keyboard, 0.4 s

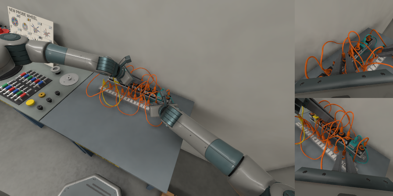R 99 605 424, -11 70 71, 99 0 16, 13. L 5 573 563, 61 70 37, 51 0 -86, 13. Base. Camera 682, 6 79 61, 100 -8 0

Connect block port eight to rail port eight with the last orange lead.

R> a1 f3 w1 x13 L> f3 x13
